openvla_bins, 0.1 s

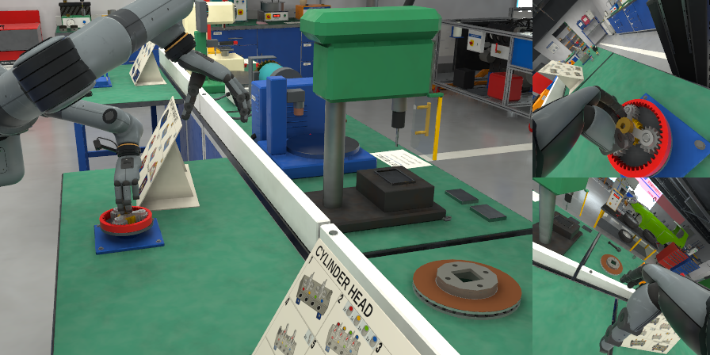R -105 -130 1252, 1 94 34, 100 -2 2, 96, tips 17 -13 122, 29 106 123, 6 107 125, -18 107 121. L -385 79 1686, 3 94 33, -14 -32 94, 28, tips 20 -24 123, 26 -70 125, 6 -68 123, -13 -42 57. Base. Camera 1559, -1 -94 -34

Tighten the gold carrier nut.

128 128 128 128 128 128 255 128 128 128 128 128 128 128 128 128 128 128 128 128 128 128 127 95 116 78 128 129 128 128 127 128 128 126 128 128 128 128 128 128 128
